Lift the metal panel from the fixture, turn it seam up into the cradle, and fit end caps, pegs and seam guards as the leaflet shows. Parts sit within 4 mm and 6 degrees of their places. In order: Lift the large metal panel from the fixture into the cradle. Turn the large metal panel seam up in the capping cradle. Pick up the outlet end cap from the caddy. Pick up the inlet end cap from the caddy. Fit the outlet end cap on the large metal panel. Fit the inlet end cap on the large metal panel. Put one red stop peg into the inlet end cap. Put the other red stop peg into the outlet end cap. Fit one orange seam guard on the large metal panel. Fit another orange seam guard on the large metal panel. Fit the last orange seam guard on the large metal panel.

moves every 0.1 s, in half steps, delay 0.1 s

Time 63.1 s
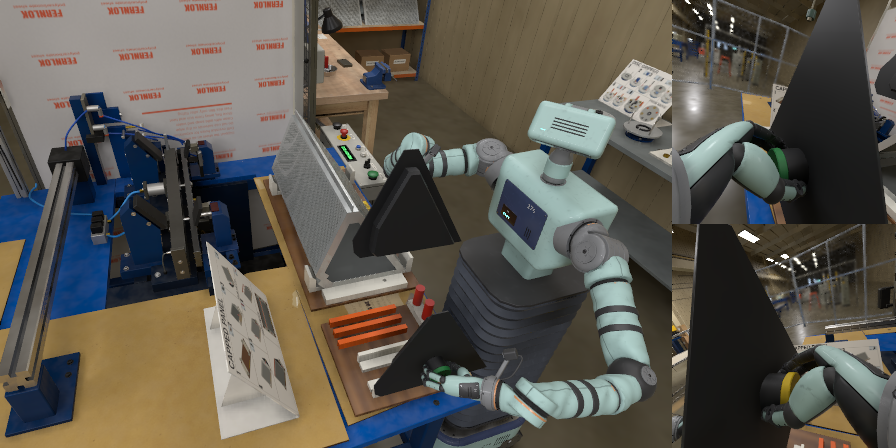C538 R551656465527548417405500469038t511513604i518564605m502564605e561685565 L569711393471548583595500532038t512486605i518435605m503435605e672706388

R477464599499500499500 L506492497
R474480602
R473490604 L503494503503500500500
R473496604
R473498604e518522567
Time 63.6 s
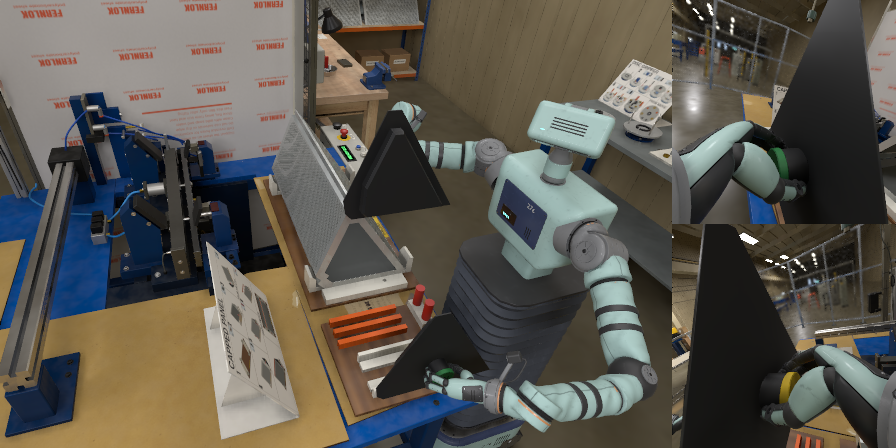C538 R544648491528547416405500469038t512514604i518564605m502564605e562683585 L570710392471547583595500532038t512486605i518435605m503435605e672705388

R473498604
R471498602
R471498605
R471500605e526518549
R471500605
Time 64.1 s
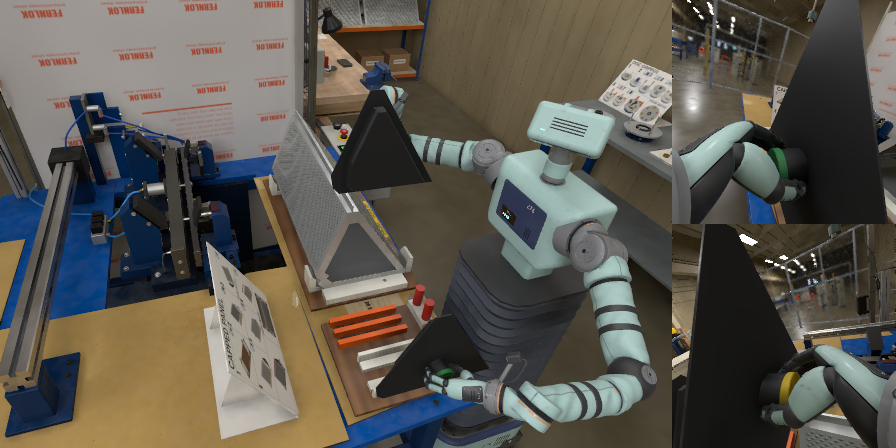C538 R537648516528547416405500468038t512514604i518564605m502564605e568686604 L570710392471547584595500532038t512486605i518435605m503435605e672706388

R471498602
R471498602
R471500602e521500532
R473500604e517498525
R473498604
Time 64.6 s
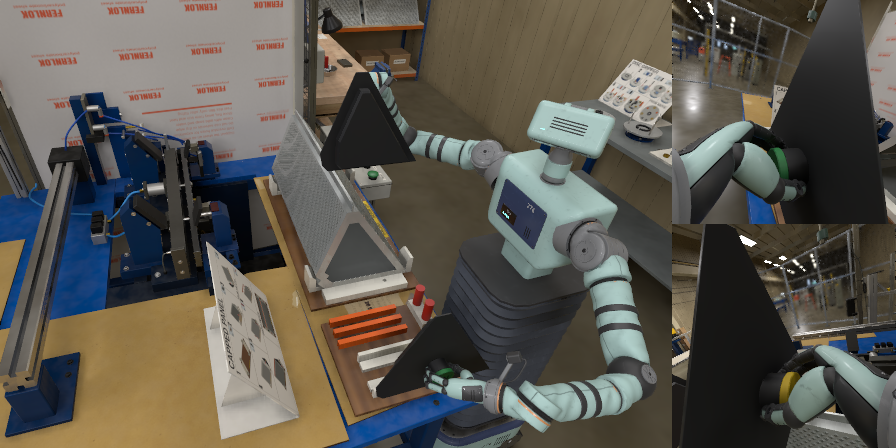C538 R529648546528547416405500468038t513514604i518564605m502564605e575687616 L570710392471547584595500532038t512486605i518435605m503435605e672706388

R471498599500500500500 L503494500
R473500595
R478500583
R484500563
R491500538
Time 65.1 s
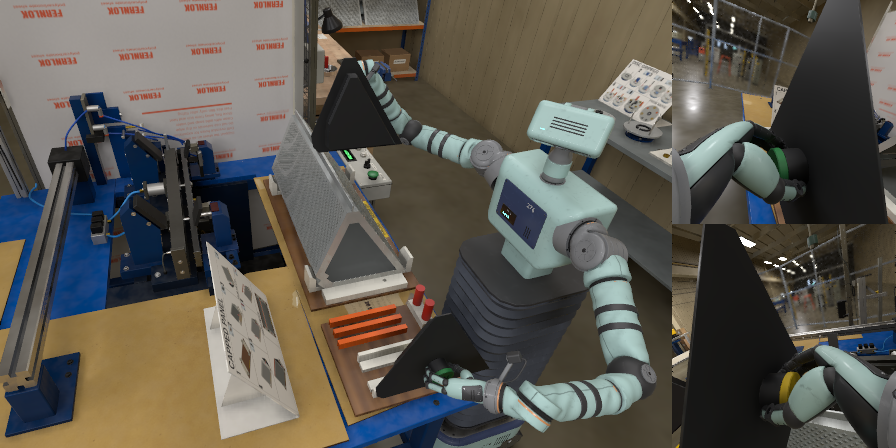C538 R521648572528547416405500468038t513514604i518564605m502564605e580683621 L570710392471547583595500532038t512486605i518435605m503435605e672705388

R498498515
hold
R503498500
hold
hold
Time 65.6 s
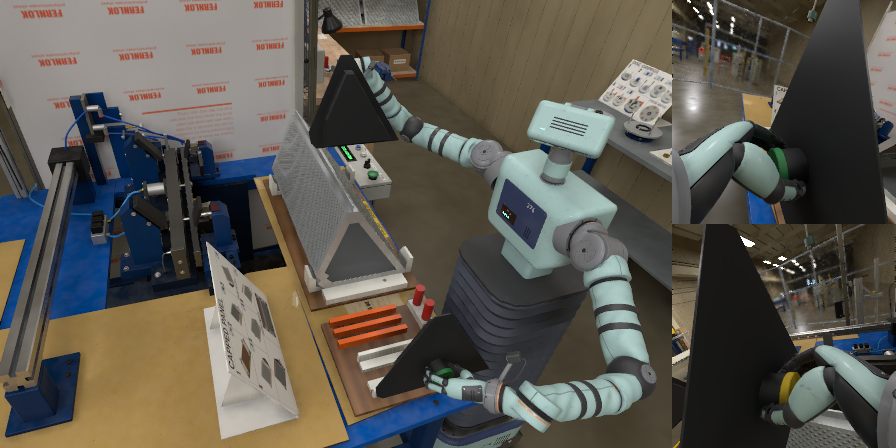C538 R520648577528547417405500468038t513514604i518564605m502564605e580681622 L570710392471547583595500532038t512486605i518435605m503435605e672705388

hold
Rm502488497
hold
R504496499 L504496499
R506496497
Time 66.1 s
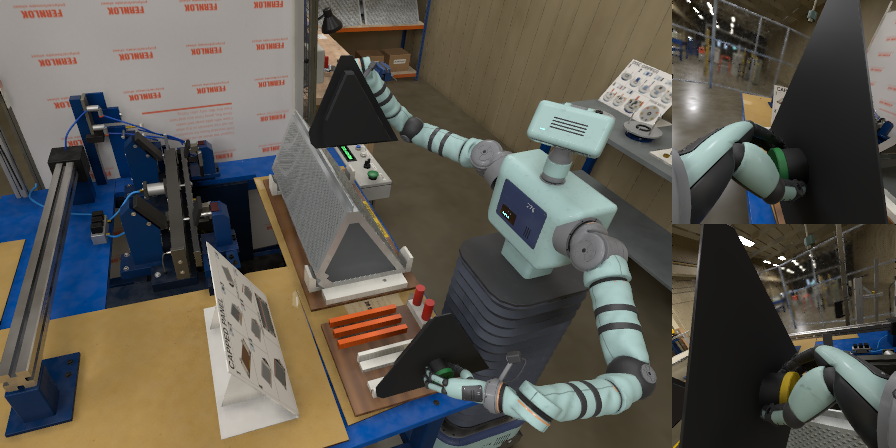C538 R519648577528547417405500468038t513514604i518564605m504564605e580681622 L570710392471547583595500532038t512486605i518435605m503435605e672705388

hold
R504494502497500500500 Lt506467489m502512497
Re493504493
hold
hold
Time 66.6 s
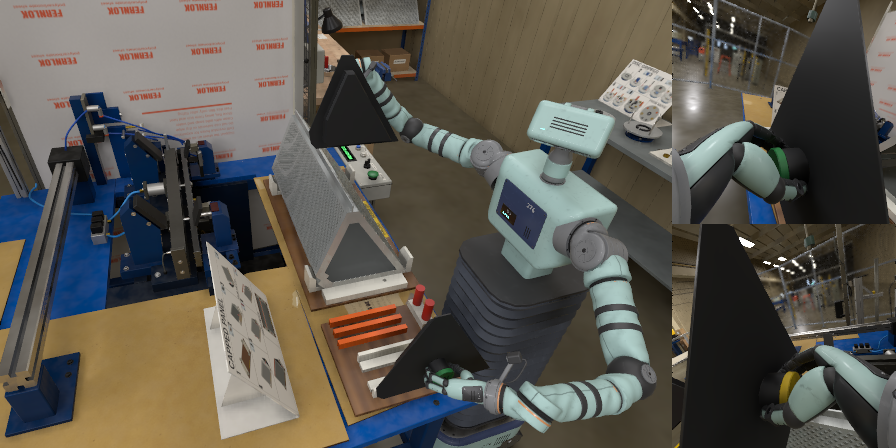C538 R520648577528547416405500468038t513514604i519564605m504564605e580682622 L570710392471547583595500532038t513486605i518435605m504435605e672706388

hold
B501494500
B503484500
L501494507 B505474500
B507464500
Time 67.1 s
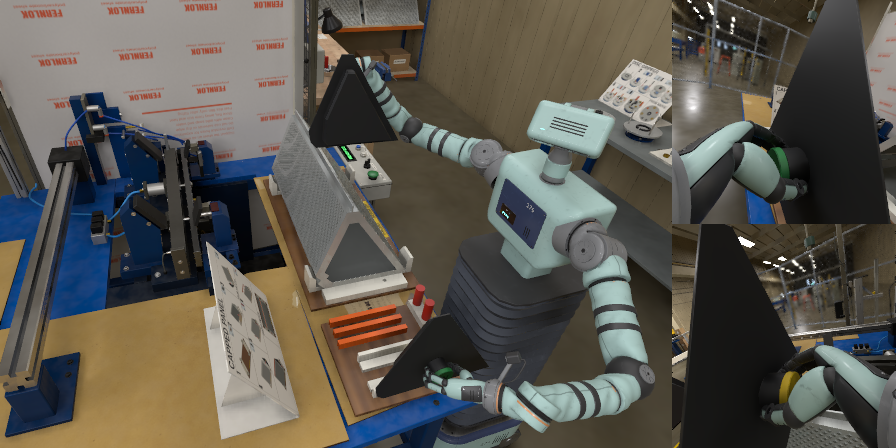C538 R519647578528547416405500468038t513514604i519564605m504564605e578682624 L569711393471546584595500532038t514486605i518435605m504435605e671706391

B508455500
B509448500
B511442500
B512438500
B512436500
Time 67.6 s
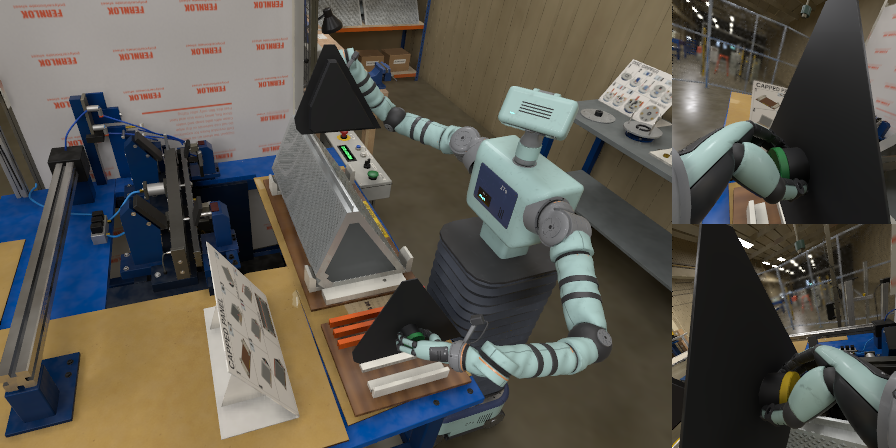C538 R505648603528547416405500468038t513514604i519564605m504564605e565682647 L555710418471547583595500532038t514486605i518435605m504435605e658706414

B511437499
L503494503 B511439499
B511443500
B509449500
B508457500
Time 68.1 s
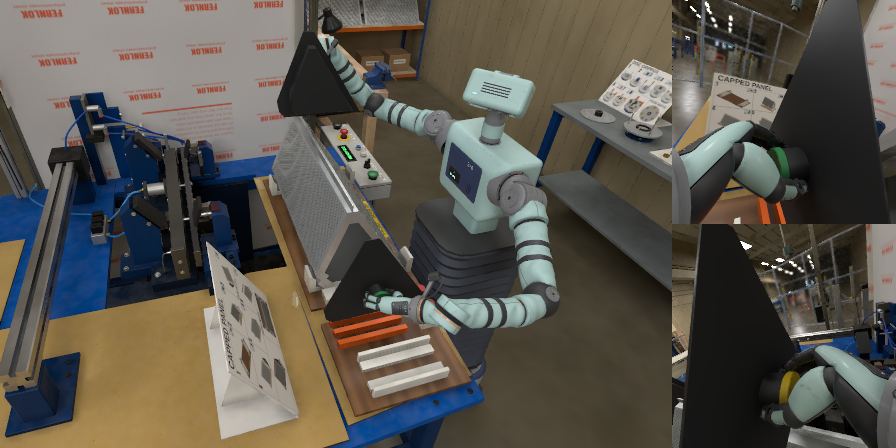C538 R488648634528546416405500468038t513514604i519564605m504564605e548682677 L538710449472547583595500532038t514486605i518435605m504435605e641706444

B507466500
B504476500
B502487500
Rt506533489i498480495m500489498
hold
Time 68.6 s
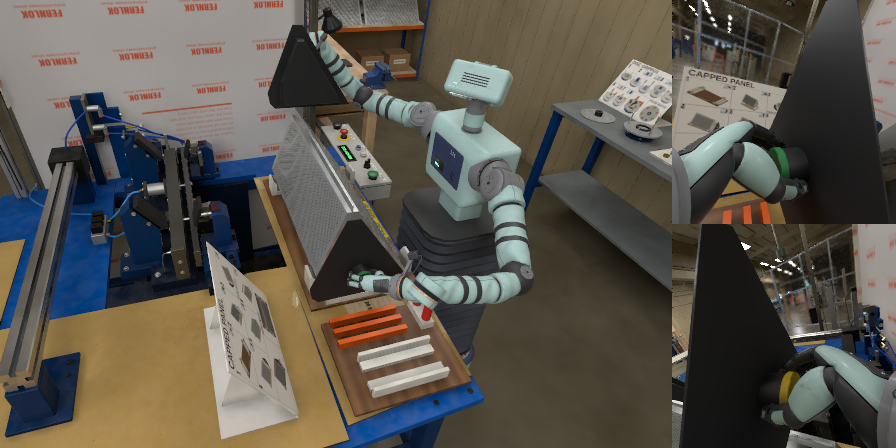C538 R479649649528546416405500468038t513514604i519564605m504564605e540682692 L530710464472547583595500532038t514486605i518435605m504435605e633706459

hold
hold
hold
R496504528 L508496520499500499500
R493508552501500499500t502532489 L518500535497500500500
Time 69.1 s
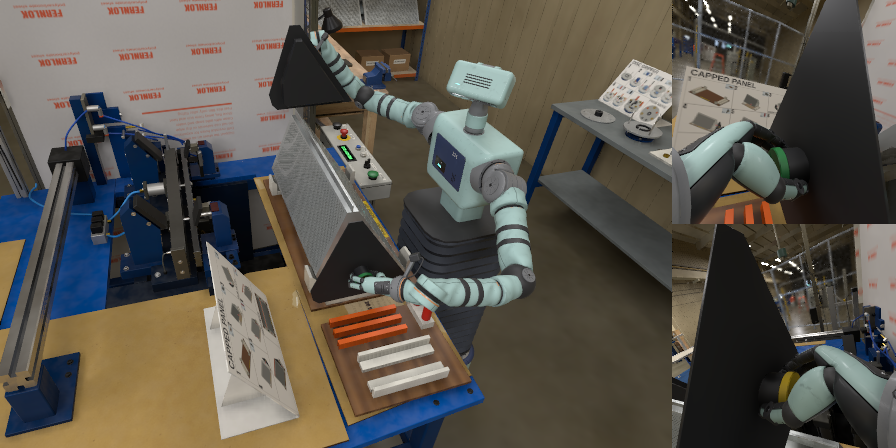C538 R480648647528547416405500468038t515514604i517565605m503564605e540682692 L530710462471547584595500532038t514486605i518435605m504435605e632706459

R491510570501502499500 L528502545496500498500
R491516582503502500500 L534504553496500498500
R489534583504502499500 L533506557496500498500
R488552576503502497500 L527510556497500497500t503467488m500511497
R489572556 L518514546497500497500
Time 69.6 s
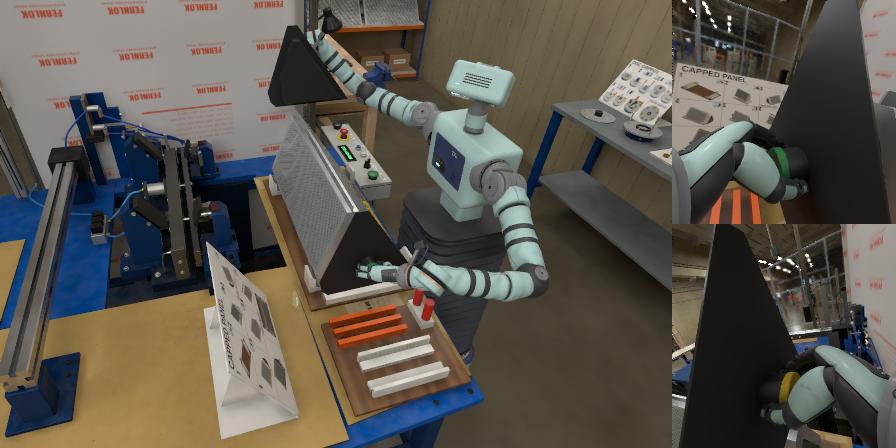C538 R477654666528548417405502469038t514514604i517565605m503564606e542678695 L537713475472551581594500533038t514486605i518435605m504435605e643705458

R494586535 L510518534
R499594517503500500500e511560506 L503518521
R503594503e514570501 L501516516
R504594499t502532489m501488497 L499516514
R504594499 L501518513500502500500
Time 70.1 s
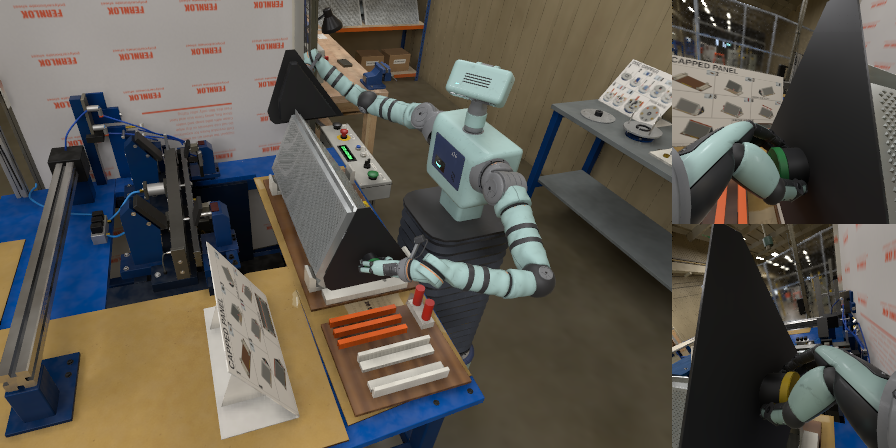C538 R474679675527549417405503470038t514514604i517565605m503564606e545691696 L538718484472553580594499533038t513486604i518435605m503435605e646706459

R504594499 L499516514
R504596499 L498516513
R504596499 L498516513
R504592499 L499518514
R504582499 L499518511
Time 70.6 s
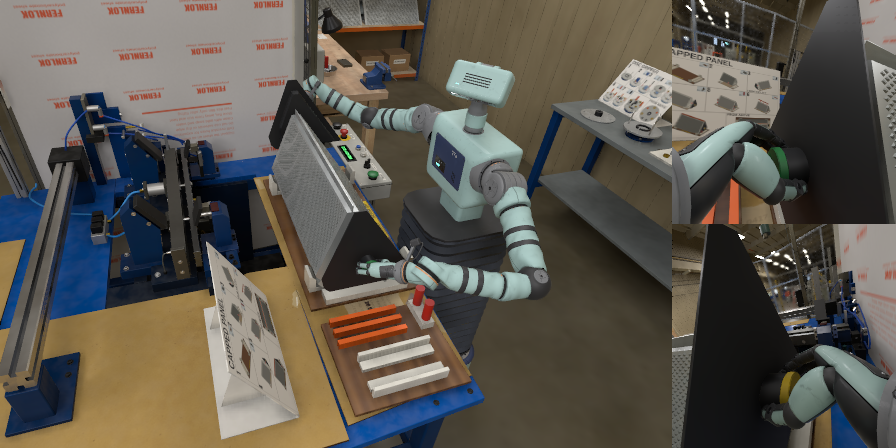C538 R474707675528549417405503470038t512514604i517565605m503565606e550707695 L537724488473553580595499532038t513486604i518435605m503435605e645709460

R504574496 L500518508
R506564492e502534479 L500520508
R506556492 L501522507
R505546493 L501520507
R506536495 L503514506
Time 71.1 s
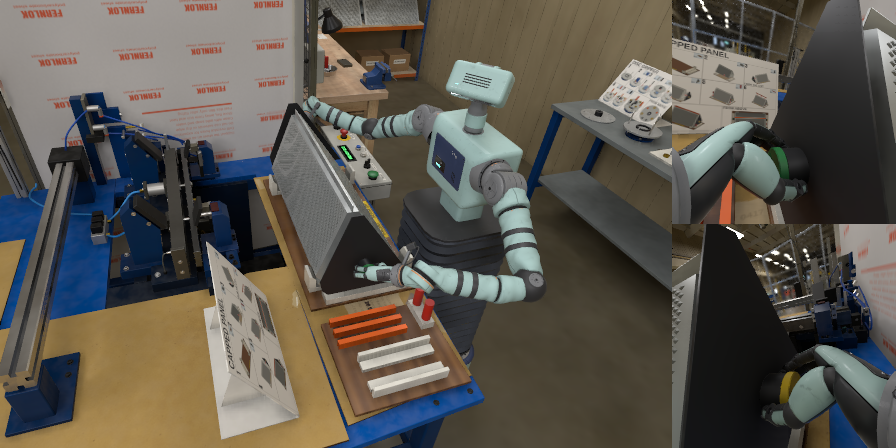C538 R475728674528549417405503470038t512514604i517565605m503565606e551717690 L536731491473553580595499532038t513486604i518435605m503435605e644713462

R506518497 L503506503
hold
R503494500
hold
hold
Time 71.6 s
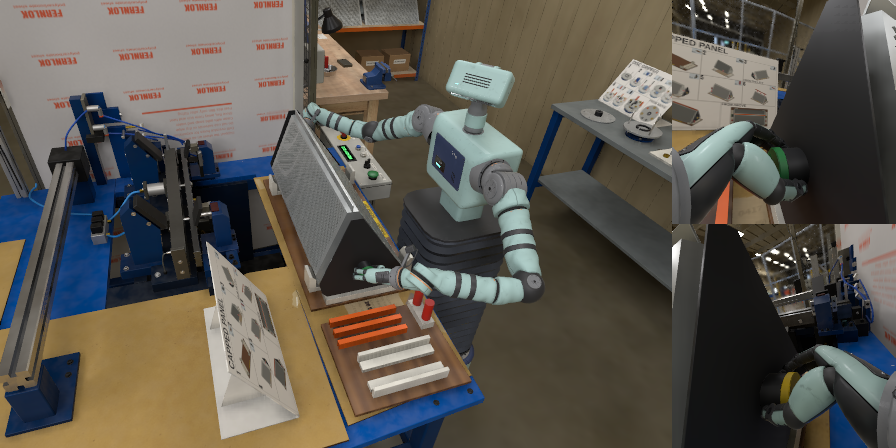C538 R475734673528549417405503470038t512514604i517565605m503565606e552719689 L536734492473553580595499532038t513486604i518435605m503435605e643715463

hold
hold
hold
hold
R505496493497500500500 L501500507501498501500
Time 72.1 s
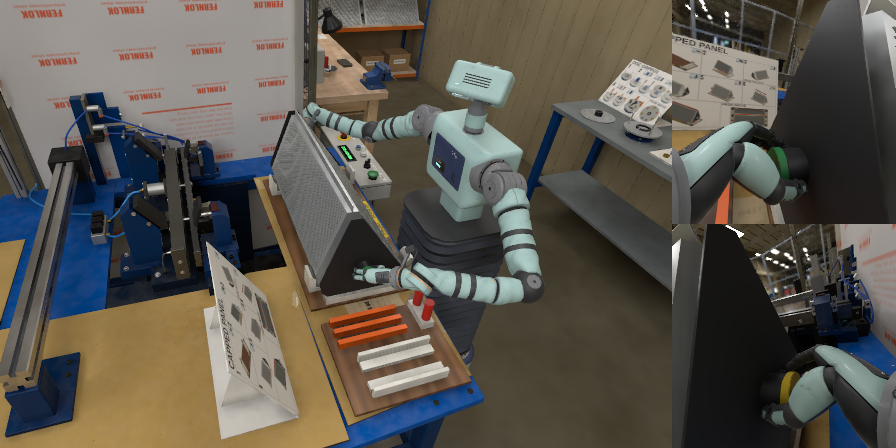C538 R475734673528549417405503470038t512514604i517565605m503565606e552719689 L536734492473553580595499532038t513486604i518435605m503435605e643715463

R506498486494500503500 L499502517503498503500
R506498489 L498500521
R506498495 L496498522
R503496497499502501500 L496498522
L496496522
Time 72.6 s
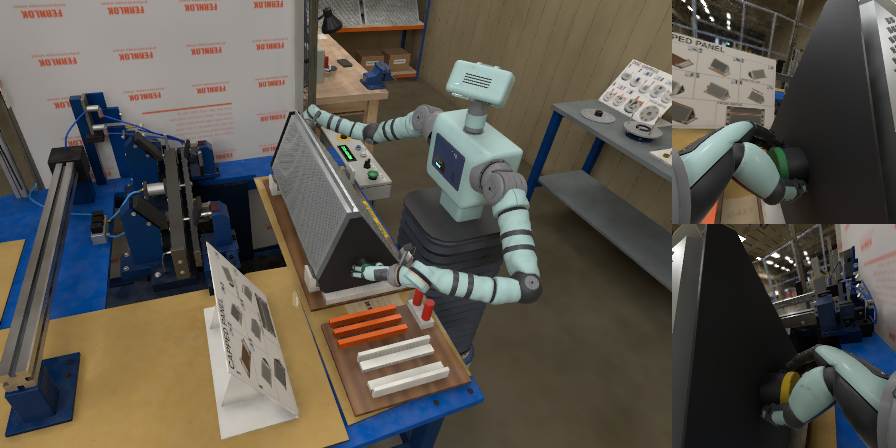C538 R476735671527548416405501470038t512514604i517565605m503565606e553721688 L534735496472552581594499533038t513486604i518435605m503435605e642716463

L496496522
R504496499 L496496520t504467489i498522494
R508496490 L498496513
R509494481
R509494478
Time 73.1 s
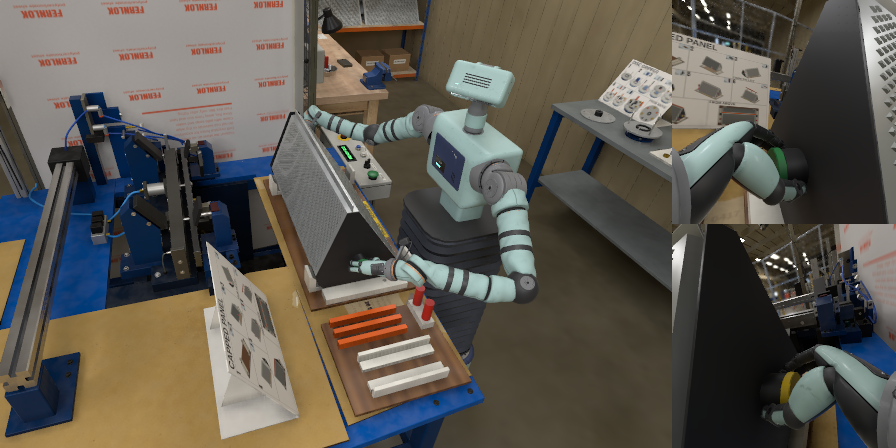C538 R476735670526548416404501470038t512514604i517565605m503565606e554722688 L533735501472552581594499533038t512486604i516435605m503435605e640717463

R511496479
R509496481
R509498481
R506496489
hold
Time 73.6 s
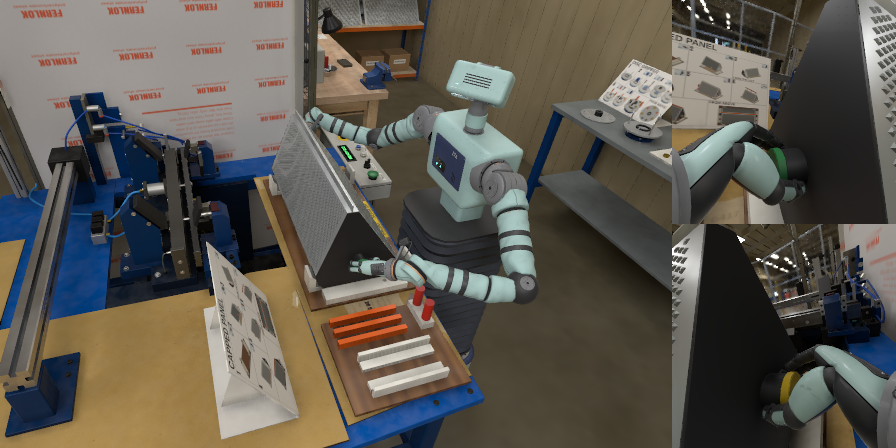C538 R478734664526548416404501471038t511514604i517565605m503565606e557726688 L533735501472552581594499533038t512486604i516435605m503435605e640717463

hold
R504498496t503525494i500484497m501490498 L501500504t504475493i501516496m501509498
Rt501509499i500495499m500497499 Lt501491499i500506500m501503500
Rt500499500i500501500m500501500 L501498504t500501500i500499500m500499500
Rt500499500i500501500m500501500 L503498503499498501500i499499500m500499500
Rt500498500i500501500m500501500 L503498503t501501500i500498500m500498500
R503496497t500498500i500502500m500502500 L503498500500500500500t501501500i500498500m500498500
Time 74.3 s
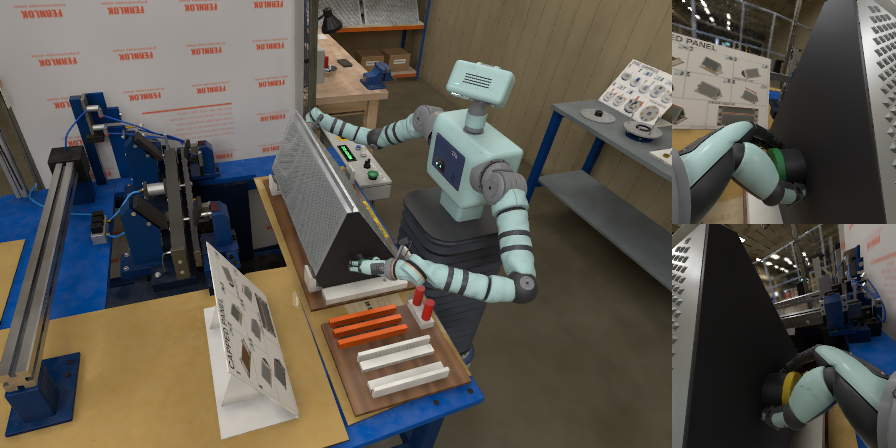C538 R478734664526547416404501470042t511512604i517566605m502567606e557726688 L533735502471552580594500534042t511488604i515433605m503434605e640717463

Rt501494500i500505500m500505500 L503498500t501506500i500495500m500495500
Rt501490500i501512500m501510500 Lt501511500i501488500m500490500
Rt501492500i501514499m501508499 Lt501508500i502488500m500492500
Rt501496500i502513499m501504499 Li502490499m500496500
Li503495499
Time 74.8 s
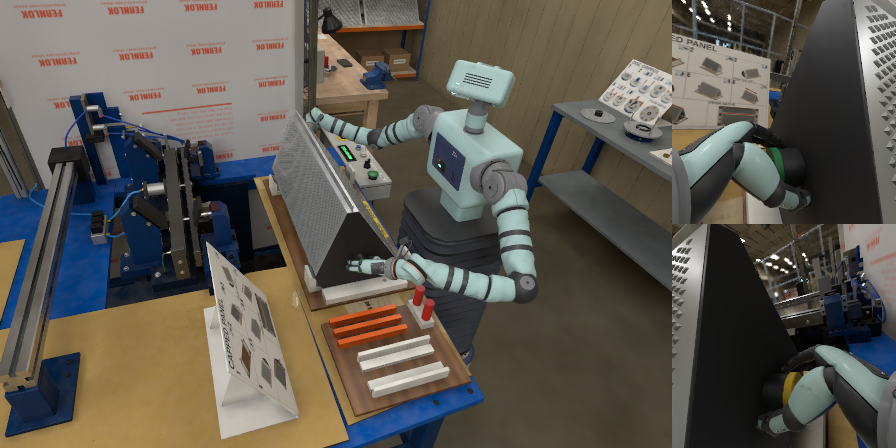C538 R478734664526547416404500471060t512503604i517577605m503575606e557727687 L533735502471552580594500534061t512497604i516422606m503424606e640717463

Ri501502500 Lt500499500i501500500
Rt501501500i500495500 Lt500499500i500505500
Ri500493500 Li500506500
Li500506500
Rt500505500i500496501m500498500
